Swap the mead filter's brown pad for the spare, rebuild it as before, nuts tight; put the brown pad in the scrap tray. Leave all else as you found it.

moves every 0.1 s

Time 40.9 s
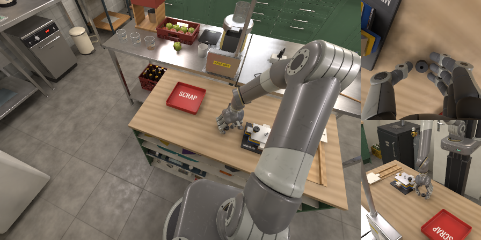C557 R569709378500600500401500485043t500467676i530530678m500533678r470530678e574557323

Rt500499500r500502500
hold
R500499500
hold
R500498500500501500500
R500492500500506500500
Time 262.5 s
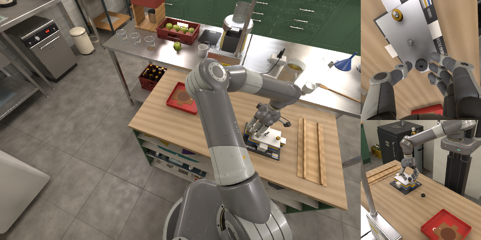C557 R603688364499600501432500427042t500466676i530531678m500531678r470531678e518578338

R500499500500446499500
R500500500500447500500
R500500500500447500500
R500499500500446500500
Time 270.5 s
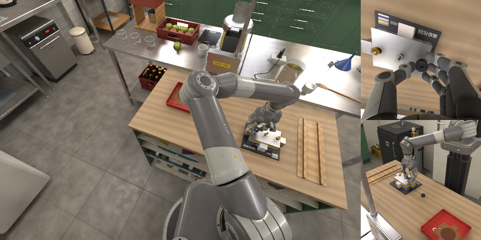C557 R604689364500600501401500516027t500476676i530517676m500527678r470515676e512592341

Rt500506498i500501500m500493498r500501500
Rt500503499m500497499
R499500499t500499500m500501500e498508501
Rt500498500i500502500m500502500r500502500
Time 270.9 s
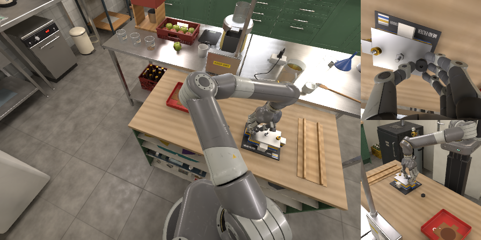C557 R604689364500600500401500516030t500474676i530518676m500528678r470515676e511593341

Rt500497500i500503500m500503500r500503500
Rt500497500i500504500m500504500r500504500
Rt500491500i500511501m500507500r500513501
Ri500511501m500504499r500513501
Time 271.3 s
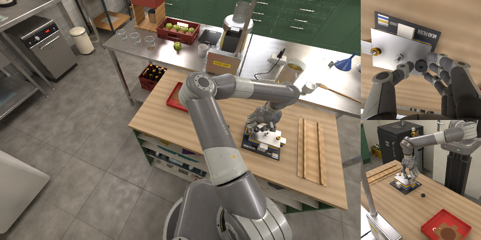C557 R604689364500600500401500516041t500469676i530525677m500533678r470524677e511594341

Rt500495499i500509501m500501499r500511501
R500500500t500498500i500505501m500499500r500506501
hold
Re498503500
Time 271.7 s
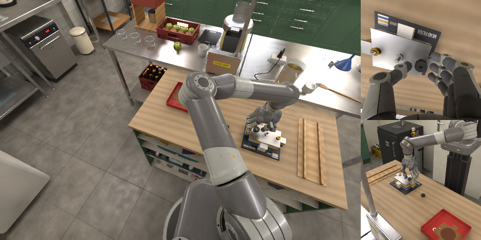C557 R604689364500600500401500516045t500465676i530532678m500533678r470532678e511594341

R500499500e498508501
R500498500
R500497500
R500490500e497501499
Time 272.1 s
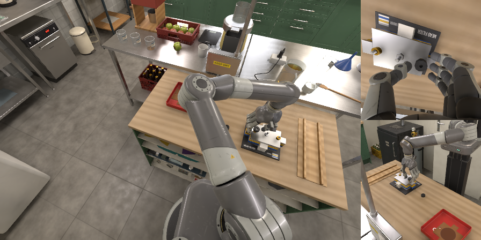C557 R604688364500600500401500516045t500465676i530532678m500533678r470532678e510596341

R500483500500499500500e495504499
R498481501500490500500e497496498
R496484502500479500500e500476494
R492489503500465500500e503465491
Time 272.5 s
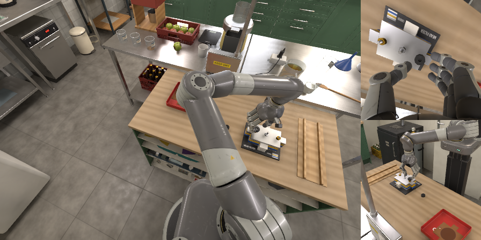C557 R602680365500600501400500492045t500465676i530532678m500533678r470532678e509592339

R489493504499452500500e502464489
R488496504499447500500e504467489
R488498505500446500500
R489499505500446500500
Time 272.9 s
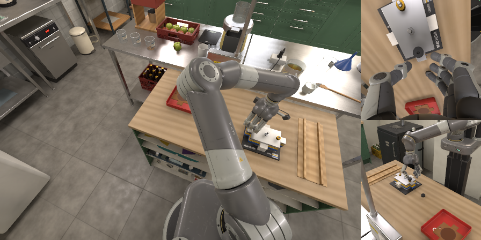C557 R597679366500600500438500422045t500465676i530532678m500533678r470532678e511576334

R489500505500446500500
R488500505500446500500
R488500505500446500500
R488500504500446500500
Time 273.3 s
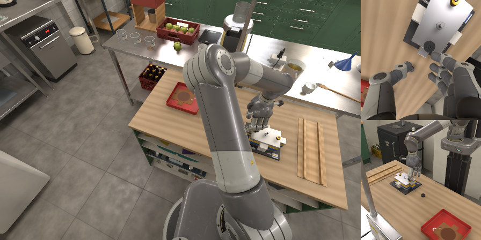C557 R592679369500600500517500402045t500465676i530532678m500533678r470532678e515563329

R489499504500446500500
R488499505500446500500
R488500505500446500500
R488500505500446500500e514483489
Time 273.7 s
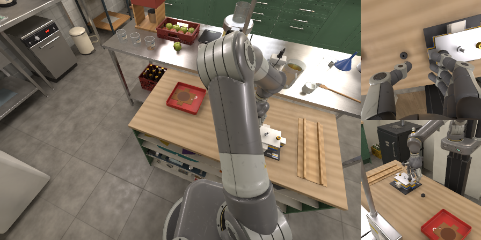C557 R586679371500600500585500448045t500465676i530532678m500533678r470532678e522553323

R489500504500447500500e514485490
R488500504500446500500
R488500505500446500500
R488500505500446500500
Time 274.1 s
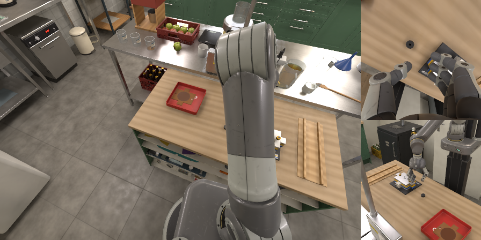C557 R581679373500600500596500529045t500465676i530532678m500533678r470532678e529546318

R488499505500446500500
R488499504500447500500
R489500504499446500500
R489501504499446500500e513495496
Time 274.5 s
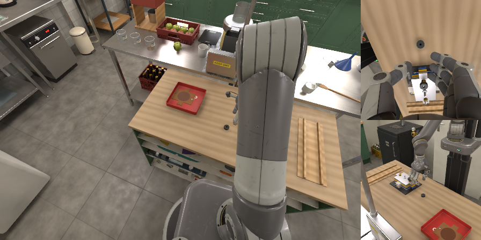C557 R576679375501600500551500586045t500465676i530532678m500533678r470532678e537542315

R488501505500446501500e513496496
R489503504500446501500
R492506503500446500500
R493510503500446500500
